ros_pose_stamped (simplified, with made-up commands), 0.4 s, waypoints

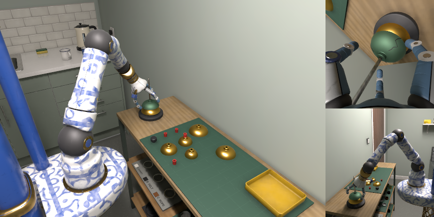R 532 286 100, 50 -17 -85, -13 96 -27, 107, tips 0 -61 146, 61 35 146, -46 26 146. Base. Camera -52 -680 706, 49 71 -51, 81 -58 -3
pose: {position: {x: 0.5321, y: 0.2858, z: 0.0995}, orientation: {x: -0.098, y: 0.957, z: -0.114, w: 0.250}}
gripper: {position: 0.1072}
thumb: {thumb_x: 0.0000, thumb_y: -0.0614, thumb_z: 0.1464}
index: {index_x: 0.0612, index_y: 0.0350, index_z: 0.1464}
middle: {middle_x: -0.0458, middle_y: 0.0263, middle_z: 0.1463}
base: {forward: 0.0000, left: 0.0000, turn_left: 0.000}

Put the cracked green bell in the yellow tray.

gripper: {position: 0.0985}
thumb: {thumb_x: 0.0000, thumb_y: -0.0574, thumb_z: 0.1464}
index: {index_x: 0.0615, index_y: 0.0350, index_z: 0.1466}
middle: {middle_x: -0.0384, middle_y: 0.0221, middle_z: 0.1463}
base: {forward: 0.0001, left: 0.0001, turn_left: 0.000}
